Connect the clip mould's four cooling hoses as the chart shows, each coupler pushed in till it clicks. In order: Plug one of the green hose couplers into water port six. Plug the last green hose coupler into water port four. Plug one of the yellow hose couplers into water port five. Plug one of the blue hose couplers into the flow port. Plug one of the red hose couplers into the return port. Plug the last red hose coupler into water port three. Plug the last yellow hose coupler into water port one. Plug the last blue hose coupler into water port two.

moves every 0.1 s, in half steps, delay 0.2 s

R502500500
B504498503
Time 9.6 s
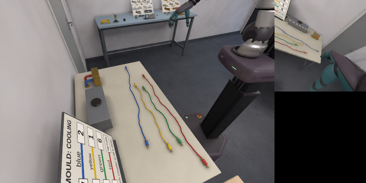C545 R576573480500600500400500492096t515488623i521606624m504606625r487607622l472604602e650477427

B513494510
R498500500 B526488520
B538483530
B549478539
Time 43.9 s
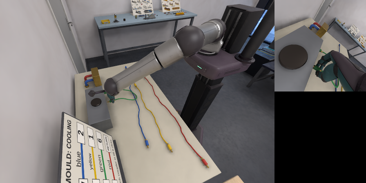C545 R464649380502600501469500595008t515533624i524557626m506555625r490543556l478542551e548549357

hold
hold
hold
hold
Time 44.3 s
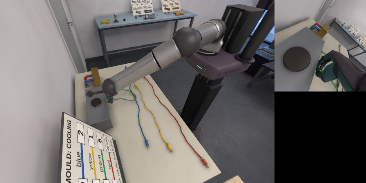C545 R462650379502600501470500595008t515533624i524557626m506555625r490543556l478542551e547550358

R491498496499498502500
R484496492500498504500
R479496488
R476496484500498506500
R476496484
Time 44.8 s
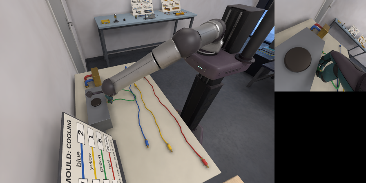C545 R461650379501600501469499595008t514533624i523557626m506555625r490543556l478542551e547551358

R476496484
R478494485
hold
R495496496497498501500
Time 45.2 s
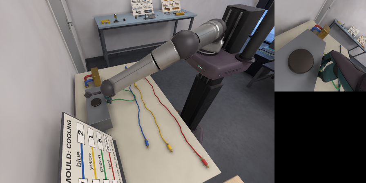C545 R459650378500600502470498595007t512534624i523558626m505556626r490543556l478542551e546553359

R504498501496498499500
R509498505
R514498509499500497500
R512498509499500497500
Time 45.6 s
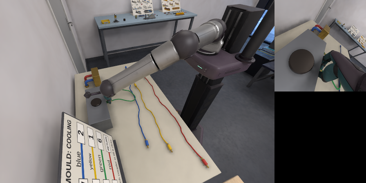C545 R460650378501600501469499595008t513534624i524558626m505556626r490543556l478542551e546552359

hold
hold
hold
R503498503
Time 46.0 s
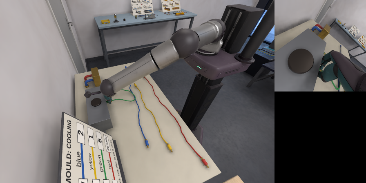C545 R460650379501600500469500595008t515534624i524558626m506555626r490543556l478542551e546550358

R500498500500500500500t502516495i498493497m500494497r500499502l500499501
R498498499t501503499i499502499m500504499r500499504l501498505
R502496501t500494500i500508500m500511500r500497507l501497506
R509488505t500493500i500508500m500511500r500498507l501499506
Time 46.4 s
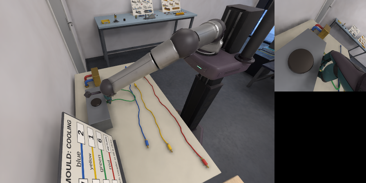C545 R460650378502600500469500595009t515534624i523559626m506557625r490542558l478540552e546551359

R520476514t500492500i500507500r500499505l500500504
R538464523500504500500t500497500i500503500r500500502l500500503
R551456535500510500500m501500500r500500502
R564454546500520500500i500499500m500499500
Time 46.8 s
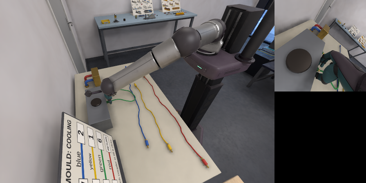C545 R462647380501600501469500595026t515526624i523567626m506567625r490540565l479539559e548548358

R568456558500532500500
R568464562500542500500
R566472564500548500500
R560480561500552500500
